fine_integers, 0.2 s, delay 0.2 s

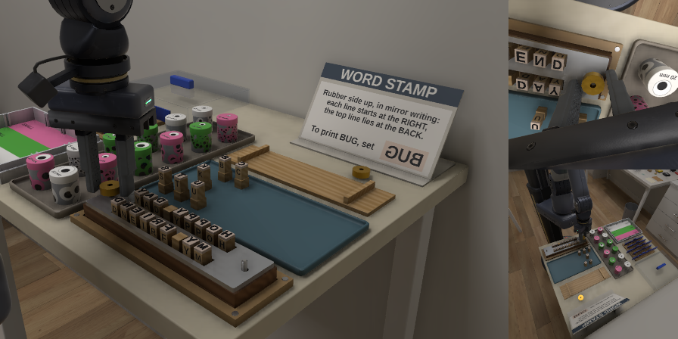R 329 -99 47, -1 1 -100, -12 99 1, 32. Base. Camera -165 -457 333, 86 30 -41, 34 -94 1
32878,-9892,4685,1853,-31305,-114,3216,0,0,0

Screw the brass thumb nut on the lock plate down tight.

32910,-9934,4693,15977,-26994,-165,3216,-13,-11,0
